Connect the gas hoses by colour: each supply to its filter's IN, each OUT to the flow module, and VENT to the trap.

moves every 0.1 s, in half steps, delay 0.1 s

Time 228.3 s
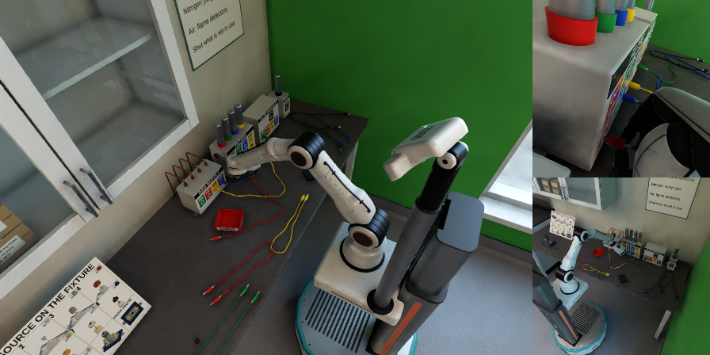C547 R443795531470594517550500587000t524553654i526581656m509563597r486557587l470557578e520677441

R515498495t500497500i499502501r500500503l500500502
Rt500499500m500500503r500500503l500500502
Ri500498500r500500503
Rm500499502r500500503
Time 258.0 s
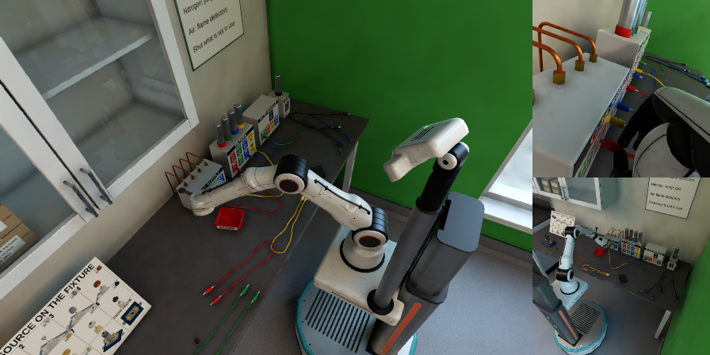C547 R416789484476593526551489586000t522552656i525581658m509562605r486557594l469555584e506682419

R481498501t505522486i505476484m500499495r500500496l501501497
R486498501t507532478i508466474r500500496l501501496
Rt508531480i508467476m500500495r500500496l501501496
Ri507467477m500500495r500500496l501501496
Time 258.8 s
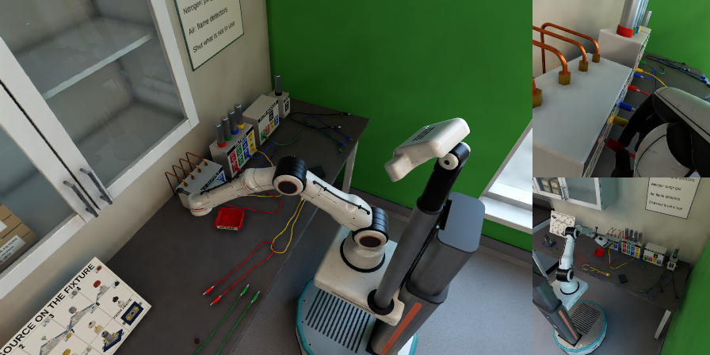C547 R415790484476593526551490585000t522555653i526581656m509562595r486558585l470558576e505683419

R483492506m500500496r499501496l500501497
R482490508
Rm500501497r499501497l500501498
hold
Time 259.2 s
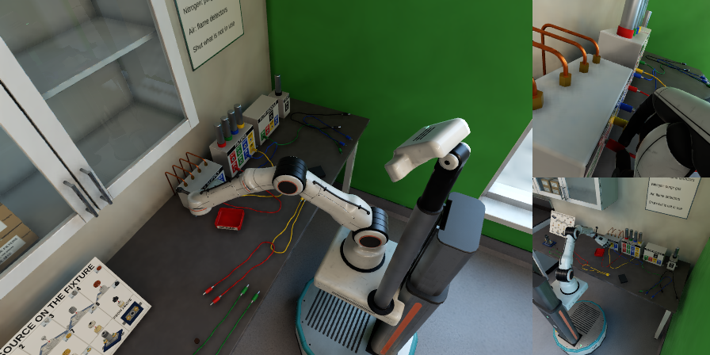C547 R415789484476593526552490585000t521555653i526581656m509562590r486559581l469559573e505683419

Rm500502498r500502499l500501499
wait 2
R483492506
R483490509
hold
R483490509
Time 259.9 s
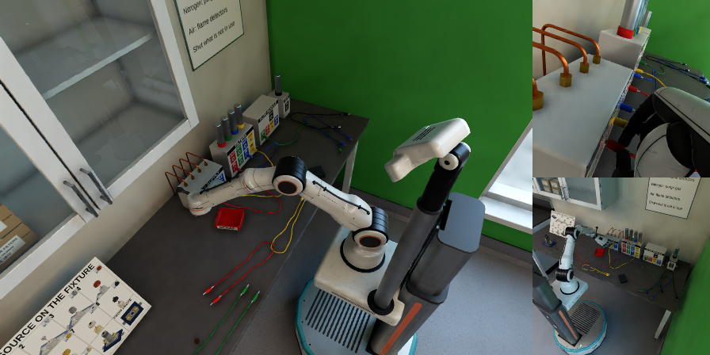C547 R415789484476593526552490585000t520555653i526581656m509564589r486560580l469560572e505684419

R483490509
hold
hold
R492494502t509529482i507468479r500501499
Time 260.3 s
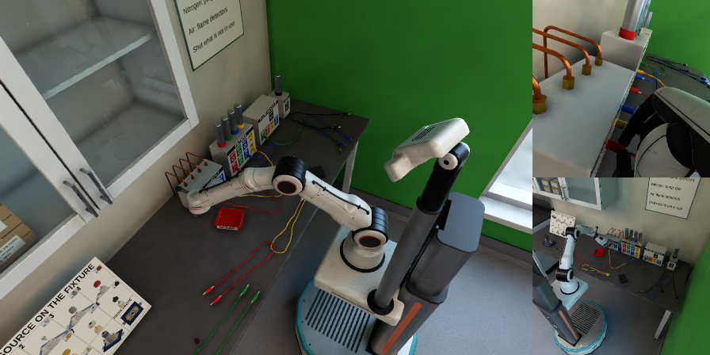C547 R414789485476594526551490585000t520555653i526581656m509564589r486560580l469560572e505684420

R510500499t504515492i503483491
R525508496t500499500i500499500r500499500
R526508494i500501500r500499500
R519502495t499499499i500503500
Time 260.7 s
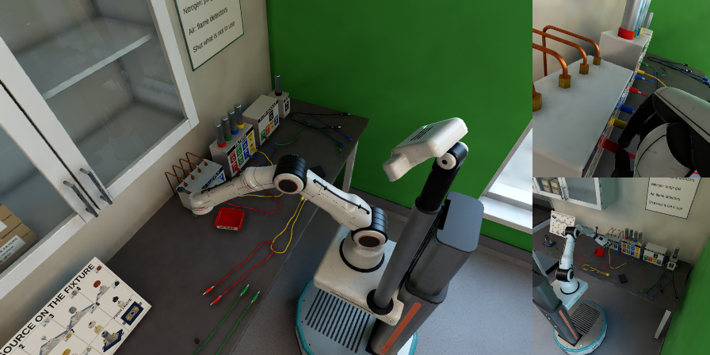C547 R417790485475593526550489586000t521554654i526580656m509564589r486560580l469560572e507681419

R509476496t499498500i499504501
R514452492t500496500i500504500m500500501r500500501l500500501
R534436473498496499500t502493501i499505500m500499507r500500505l500499502
R551436451497490498500t503494501m500499508r500499505l501496505
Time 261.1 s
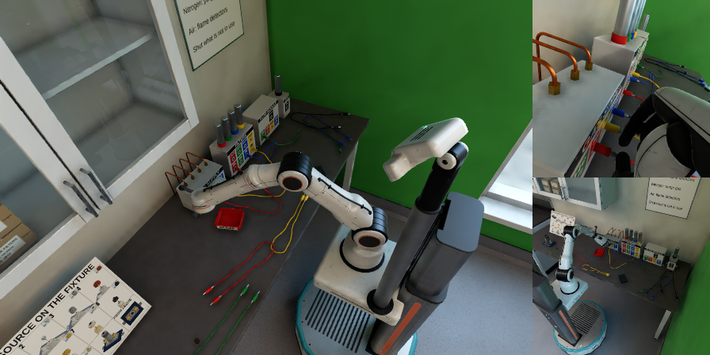C547 R421781482475594525549490586003t521550654i525585656m509564590r486560581l468560573e513675417

R558452427492482498500t503495501m499499508r500498510l501497508
R557478413490474494500i500501500m499500508l501499505
R556496405487470490500t501499500m500500503r500499506l501500502
R553510406487470490500m500500503r499500503l500500502
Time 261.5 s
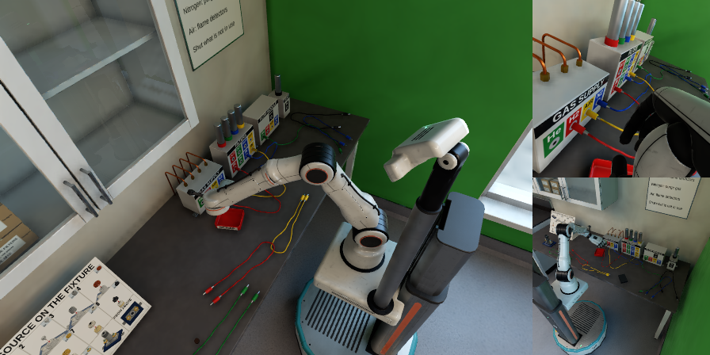C547 R431775466474595517535493593009t524545655i525588657m509562600r486558590l469557580e525664412

R547534414488474493500m500500503r500500503
R538554429491478492500l500500502
R525558457492486493500m500500503r500500501l501500502
R512548484495494497500m500500503l501500502
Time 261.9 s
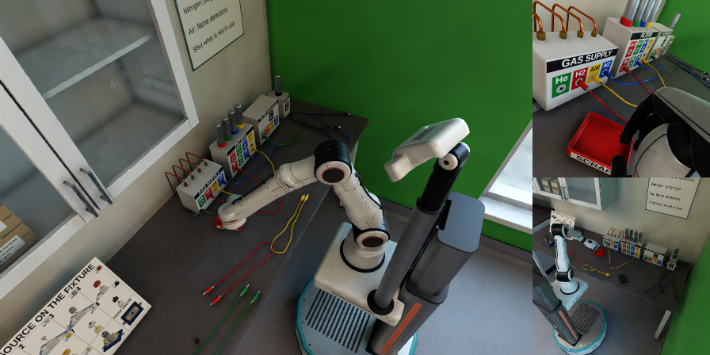C547 R441785447478597505517498599009t524545654i525589657m509562603r486557594l469556582e534659407

R504526498
R503508499l500499501
hold
hold
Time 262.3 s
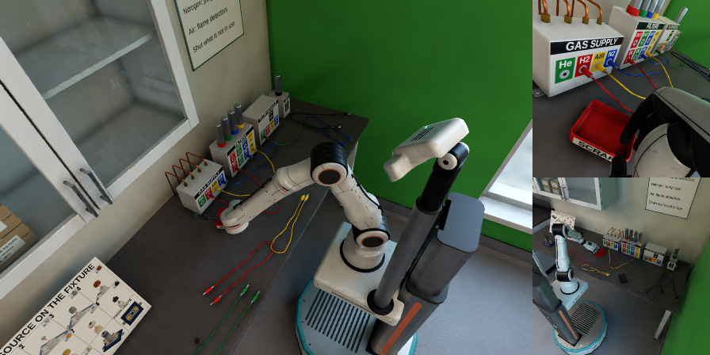C547 R441789446478598504516500599009t524545654i525589657m509562605r486557594l469556584e532660407

R489506512l501500501
R475516520
R475526520
R482532515
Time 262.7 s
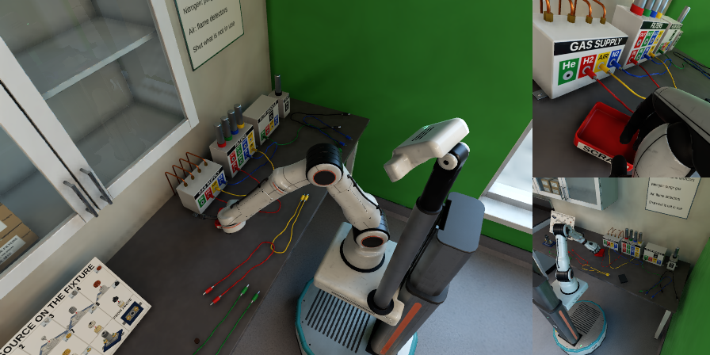C547 R437792449479598504516500599009t524545654i525589657m509562605r486557594l470556585e529661408

R491534508
R499530502
R503516499
hold
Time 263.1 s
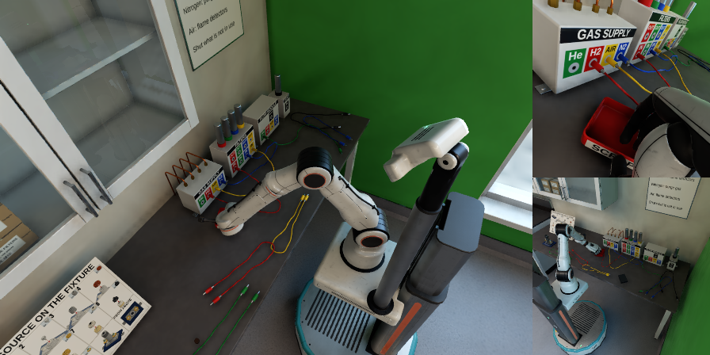C547 R435799451479598504516500599009t524545654i525589657m509562605r486557594l470556585e523665409

hold
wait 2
Rt500505500i500495500
hold
Ri500495500
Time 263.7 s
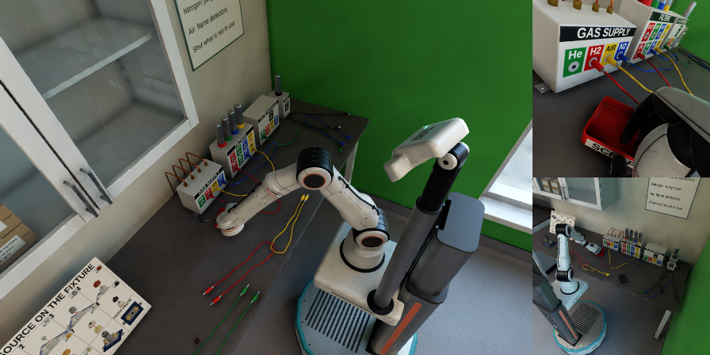C547 R435799451478598504516500599008t524546654i525588657m509562605r486557594l470556585e523666409

Rt501497500i501495500
Ri501495500
Ri500495500
Rt500499500i501495500
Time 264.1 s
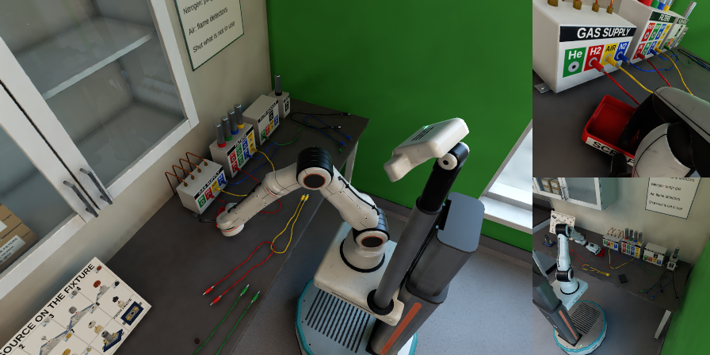C547 R435799451478598504516500599004t525546655i526581657m509562605r486557594l470556585e523666409

Ri500495500
Rt499502500i500499499
Rt500506499i500498498m500500499r500500499l500500499
Rt500504500i501497500m499500500r500499500l500499500
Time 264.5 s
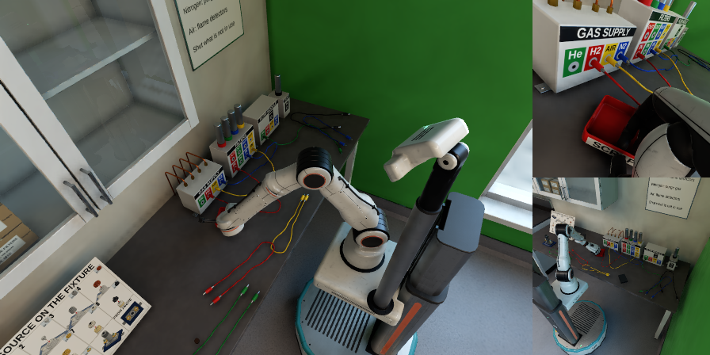C547 R435799451478598504516500599002t524546655i526577657m509562605r486557594l470556585e523666409

Rt500506500m499500500l500499500
Rt500505501i500498501m500500501r500500501l500500501
Rt500505500
Rt500500499i500498499l501501500
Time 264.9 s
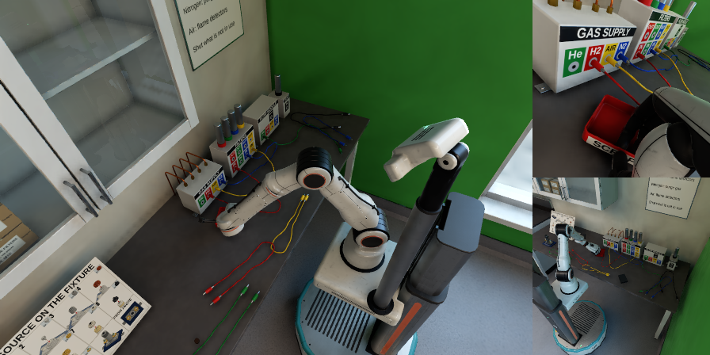C547 R435799451478598504516500599000t524553655i527575657m509562605r486557594l469555585e523666409

Rt500501498i500495497m500500498r500500497l501501498
Rt500503497i501493496m500499495r500500496l501501496
Rt501505498r500500496
R502498501t501506498m500500495r500500496l501501496
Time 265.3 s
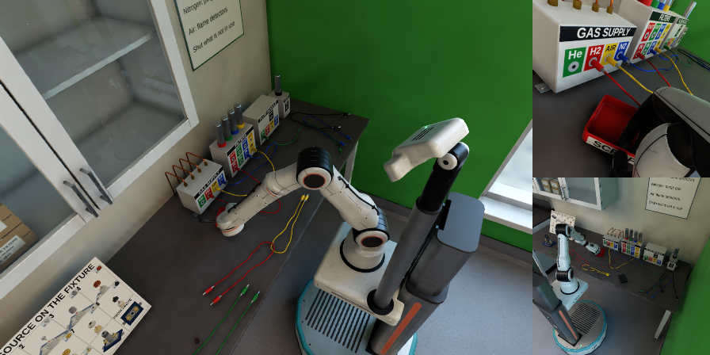C547 R435799451478598504516500599000t524553654i527573656m509561602r486557591l470556582e523666409

Rm500500495r500500496l501501496
Rr500500496
Rm500500496r500501496l500500497
Rm500500496r500501496l500500497
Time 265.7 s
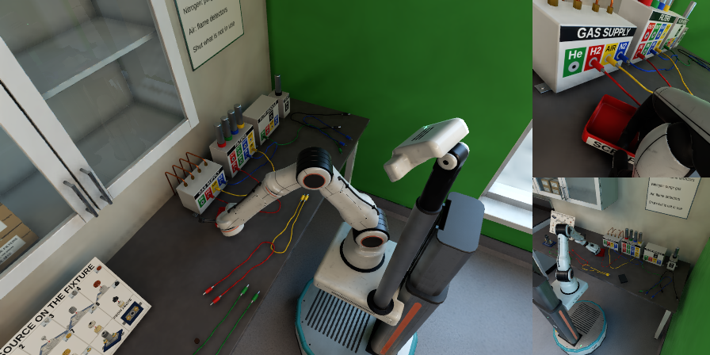C547 R435799451478598504516500599000t524553654i527573656m509561597r486557587l470557578e523666409

hold
Rm500500496r499501496l500501497
hold
Rm500501497r499501497l500501498
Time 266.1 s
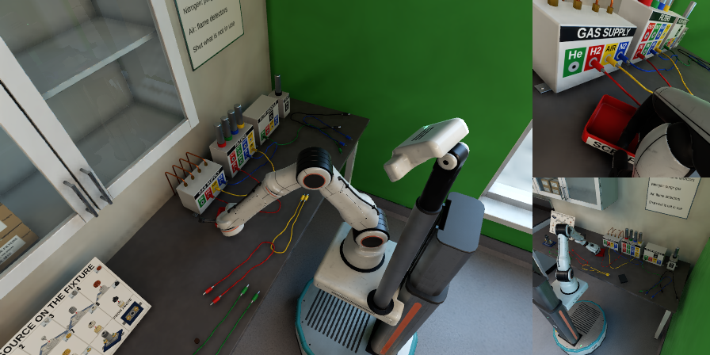C547 R435799451478598504516500599000t524553654i527573656m509561592r486558582l469558574e523666409

R498498496500506500500m500502498r500502498l500501498
R487498486500520500500
R480498479500530500500
R477500475500534500500m500501499r499502499
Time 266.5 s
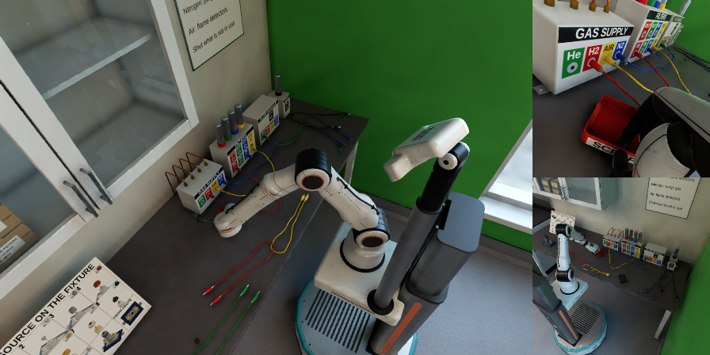C547 R433799449479598506526500597000t524553654i527573656m509563589r486560580l469559572e518669407

R479500476500534500500
R480498475500534500500
R479498476499534502500
R479500476499534502500
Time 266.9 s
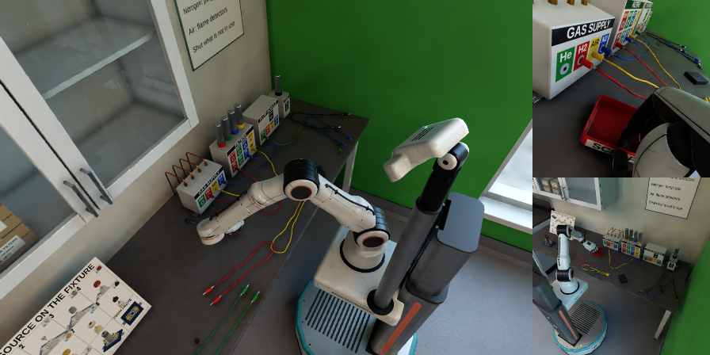C547 R429799444481597511548499588000t524553654i527573656m509564589r485561579l469559572e512675405

R478500478500532500500
R478498478500532500500
R480498479497532501500
R480498479497530501500
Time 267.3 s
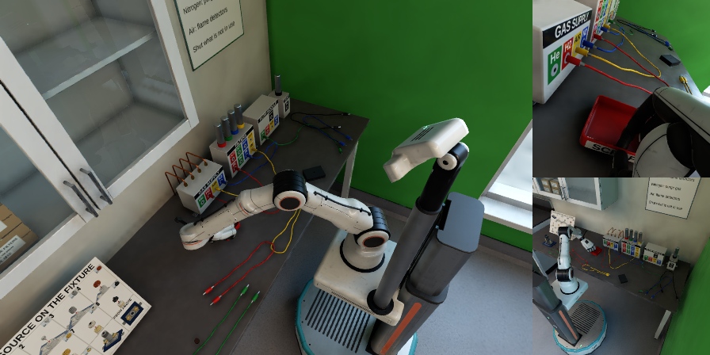C547 R424799439484597516568499573000t524553654i527573656m509564589r485561579l469559572e503684403

R486498485499522502500
R495500493499510502500
hold
hold
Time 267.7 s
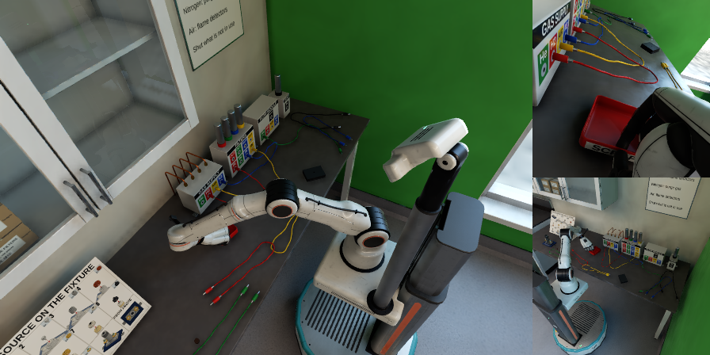C547 R420799436487597518580500560000t524553654i527573656m509564589r485561579l469559572e498691403

Rt501504498i501496498
R502498501500500500500t500501499i500499499
Rt500499500i500501500
Rt500499500
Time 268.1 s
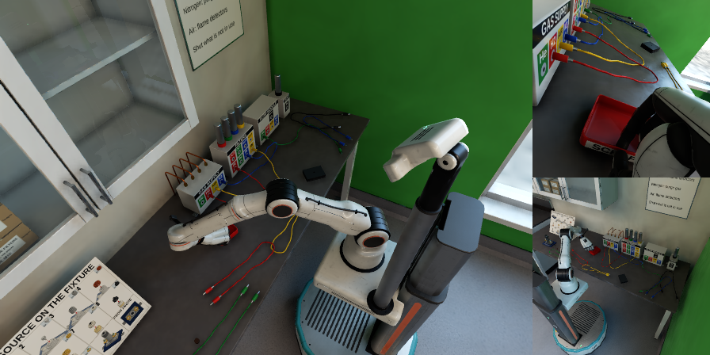C547 R420799436487598518580500560000t524553654i527573656m509564589r485561579l469559572e498692403

Rt500498500i500502500
Rt500497500i499503500
Rt500494500i499508500m500499502r500499502l500499502
Rt500491500i498513500m500498507
Rt501494500m500496508r500497509l501497507
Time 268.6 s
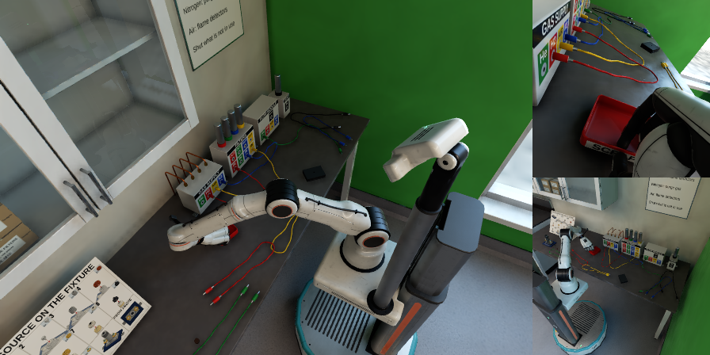C547 R420799436487598518580500560001t524549654i526578657m509564589r485561579l468559572e498691403

Rt500498500m499498511r500498505l501499504
Rt501502500m499500509r500498509l501498508
Rm499501507r500499507l501499506
Rm500500503
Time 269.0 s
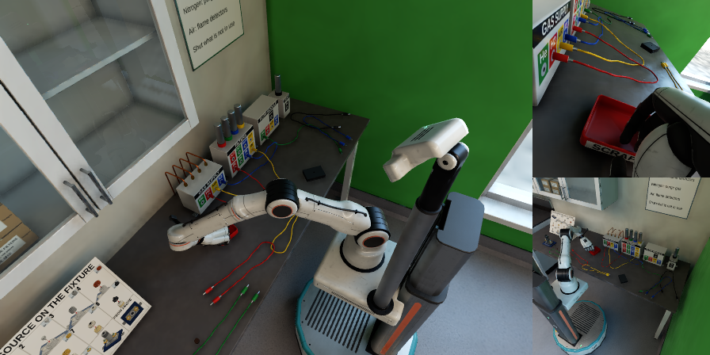C547 R420799436487598518580500560009t524544654i525589657m509561602r486558589l469556580e498691403

Rm500501503r500500503
R504492500m500501502l501500501
R508470498
R517446491500498500500
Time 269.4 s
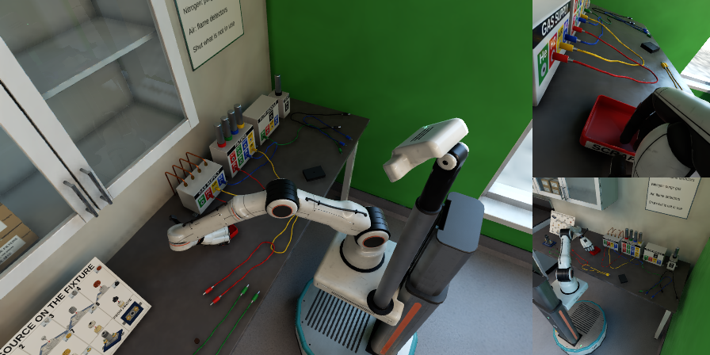C547 R421798436487598518580500560009t525545654i525589657m509561605r486557593l470555584e499690403

R532432477496484500500
R543438465490468497500
R539456460488456493500
R529478461487448490500
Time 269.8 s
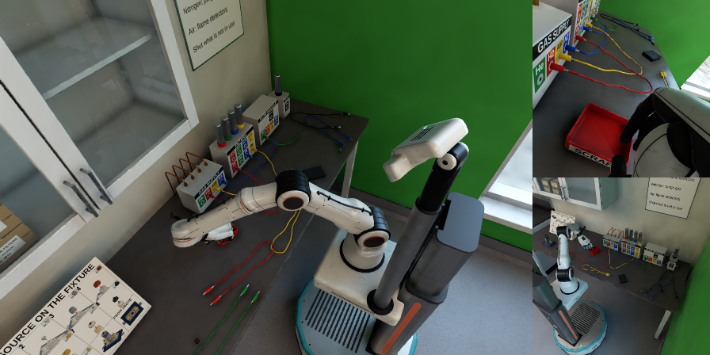C547 R427785430485598511568502573009t525545654i525589657m509562605r486557593l470555584e512674401

R522490464485444489500
R519494467485442489500
R519494467488442489500
R516494468490444490500
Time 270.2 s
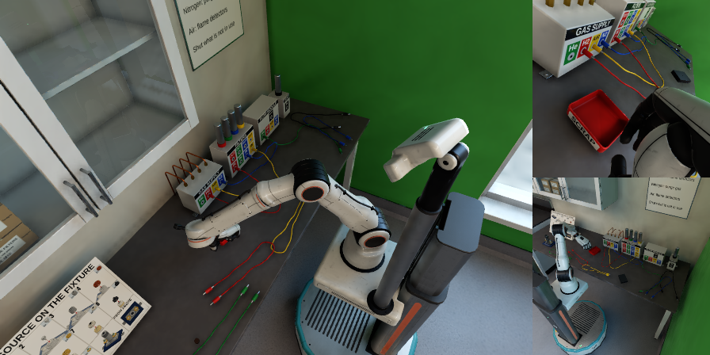C547 R432783421492600495531507595009t525545654i525589657m509562605r486557593l470555584e522666400

R516494468490442490500
R517494470489442491500
R517494470487442490500
R516494472489442491500
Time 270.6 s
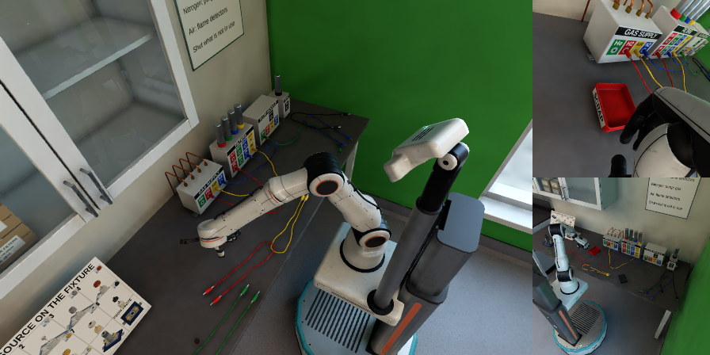C547 R435783414503599488493513599009t525545654i525589657m509562605r486557593l470555584e529662400

R516494472488442493500
R516494472486442492500
R514494476486444492500
R516494477486444492500
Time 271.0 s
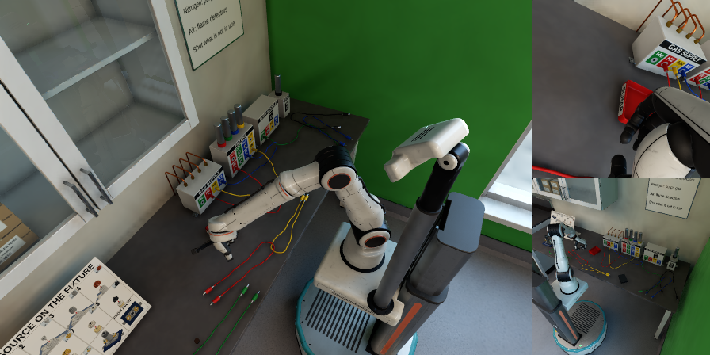C547 R439782407517597484452522585009t525545654i525589657m509562605r486557593l470555584e537658401

R514494476486444492500
R513494477487444495500
R512494479486446497500
R512494479486448497500
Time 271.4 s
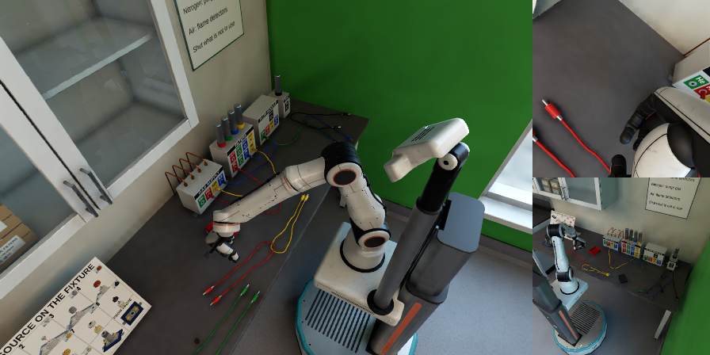C547 R443781401531594486420533549009t525545654i525589657m509562605r486557593l470555584e541656403

R511496481485448498500
R510494483485448498500
R510494483484448500500
R510496483482450499500
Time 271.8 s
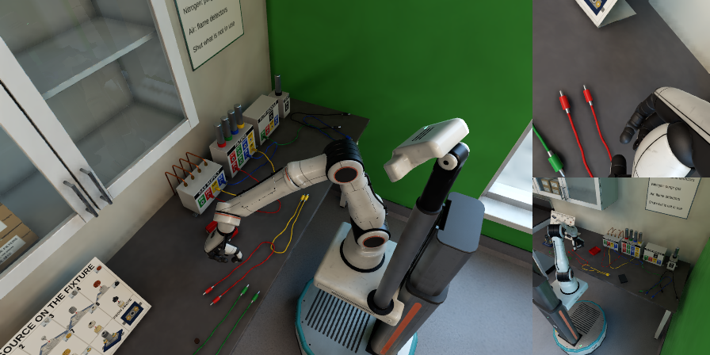C547 R445780397537592492408538510009t525545654i525589657m509562605r486557593l470555584e541656405

R509496484480450498500
R506496485480452498500
R506494485479452497500
R508494486480452495500
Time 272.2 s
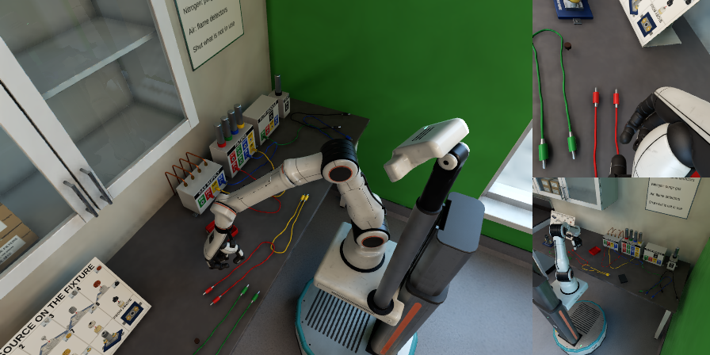C547 R447780393540591496412538470009t525545654i525589657m509562605r486557593l470555584e537658407

R506496485479452493500
R507496483480454491500
R507496483480452491500
R507496483482450492500
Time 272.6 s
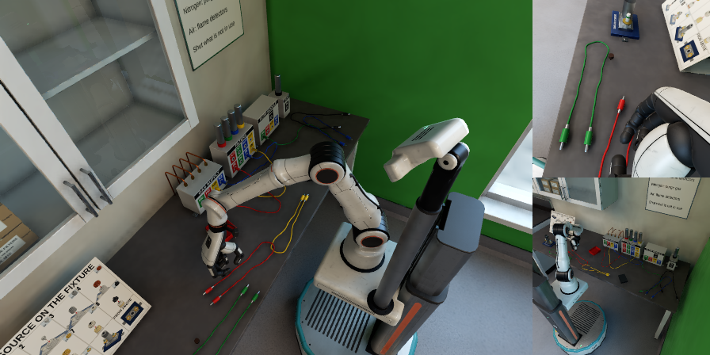C547 R448779391545589500429535439009t525545654i525589657m509562605r486557593l470555584e530661408

R505498482484450491500
R506498481485448489500
R507498479487446490500
R508498477486444492500
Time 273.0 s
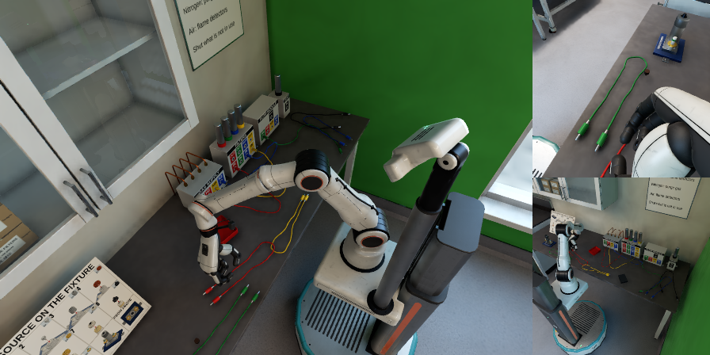C547 R449779387548587510465529411009t525545654i525589657m509562605r486557593l470555584e517670407

R508496477487444495500
R507498476486444497500
R508498474485442498500
R509500473485442498500
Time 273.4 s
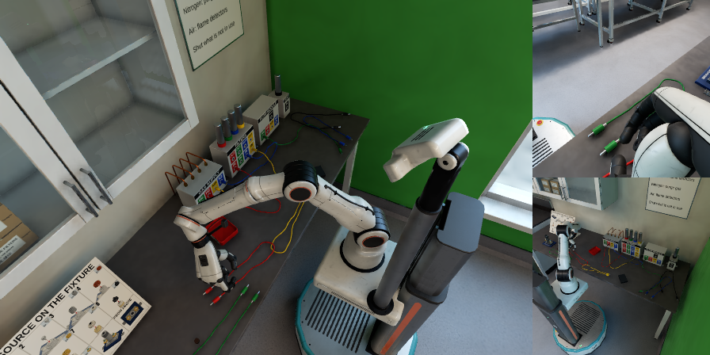C547 R450779382542588521508520402009t525545654i525589657m509562605r486557593l470555584e510677403

R509504473483444497500
R506512473482444499500
R506530473481444496500
R507548476484448496500
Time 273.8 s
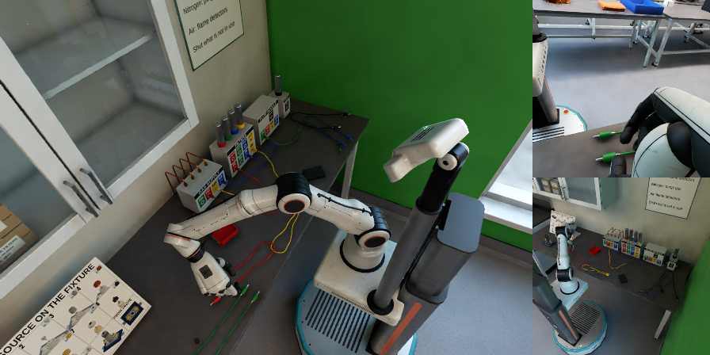C547 R450781376530592526549508413009t525545654i525589657m509562605r486557593l470555584e504684397

R506558485489466496500
R504552493495484497500
R503532499498494499500
hold
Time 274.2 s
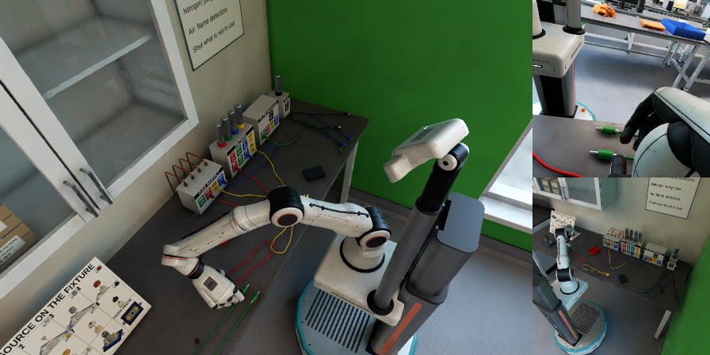C547 R451793373527593526568500426009t525545654i525589657m509562605r486557593l470555584e499691393

hold
R504498500500500500500
R506500501
R517508503
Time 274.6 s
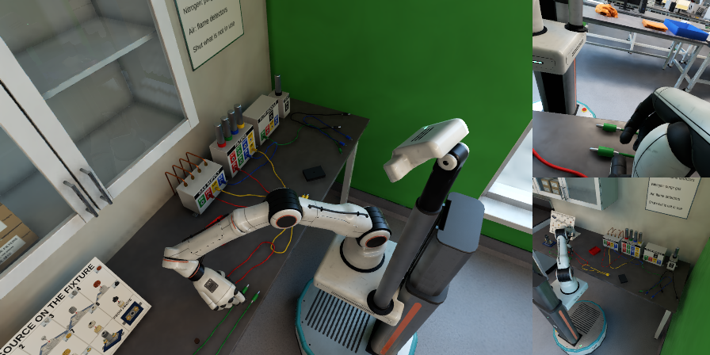C547 R451793373527593526568500427009t525545654i525589657m509562605r486557593l470555584e499691393

R527518506
R527528506
R517534503
R511534501
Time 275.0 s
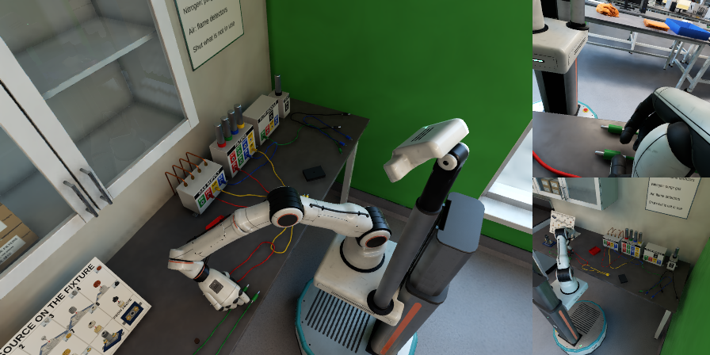C547 R455798374527593526568500427009t525545654i525589657m509562605r486557593l470555584e500690393

R504526500
R502514501
R502506501t499500501
Rt499500500i500499500
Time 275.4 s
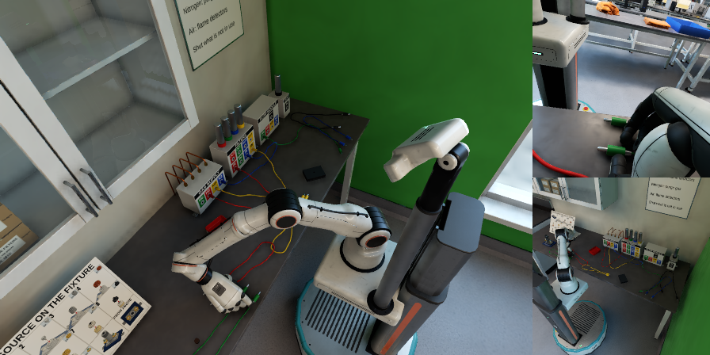C547 R456802374527593526568500427008t525545654i525588656m509562605r486557593l470555584e499691393

Rt499503500i500497500m500500497r500500497l500500498
Rt500507498i501493498m500500495r500500496l501500496
R503504502t501518493i503484493r500500496
R503502502t502528486i505475485m500500495r500500496l501501496
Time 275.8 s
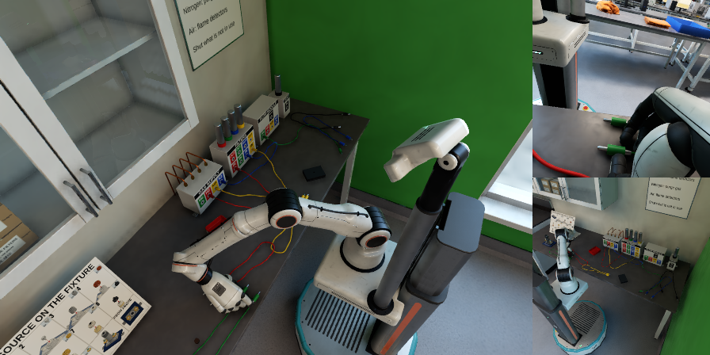C547 R455803374527593526568501427002t526549653i526584654m509561601r486557590l470555581e499691393

R504498500t503530484i506473483m500500496r500500496l501501496
R504498500498500499500i505474484m500500496r500501496
Rt503529483m500500496r500501496l501501497
Rt503527485i505475486m500500496r500501496l500501497
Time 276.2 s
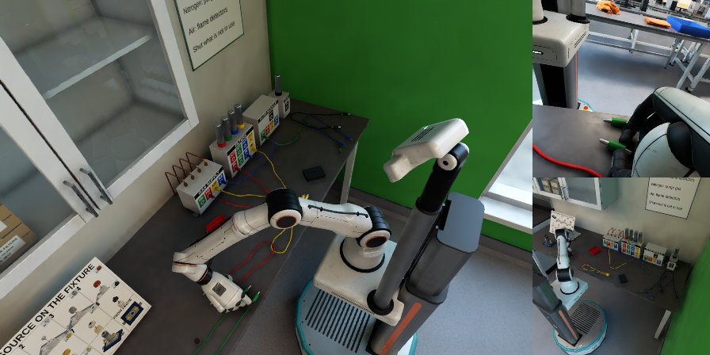C547 R456803374527593525568500427000t526553653i526581654m509561596r486557586l470557577e499691393

Rt503530482i506472482m500500496r500501496l500501497
Ri506471482m500501496r500501497l500501497
Rt503531481r499501497l500501498
Rm500502498r499502498l500501498
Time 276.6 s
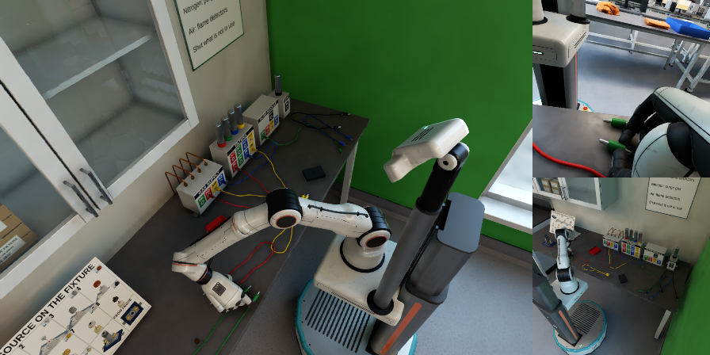C547 R456802374527593525568500427000t526554653i526581655m509562591r486558581l469558573e499691393

R502496501
R502472501
R503442502500502500500t503530482m500501499r500502499l500501500
R506412510500508500500t503526485i506474485m500501498r500502498l500501499
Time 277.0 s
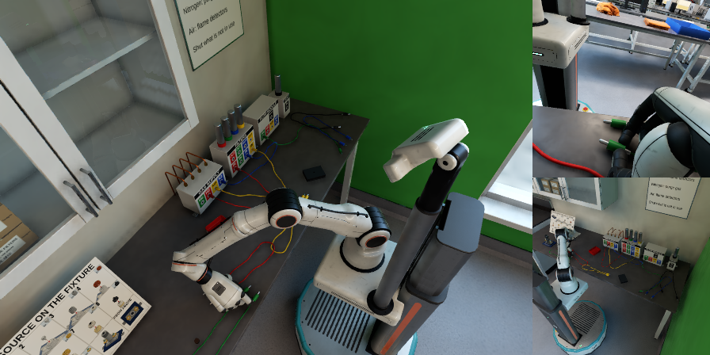C547 R456800374527593525568500427000t526554653i526581655m509564589r486560580l469559572e500690394

R509394521500518500500t502523487i504478487
R511390538502532501500t502524486i505477486
R514396552503544499500t503528483i506474483l501500501
R516398557501550498500t504531481i505471481m500500501r500500501
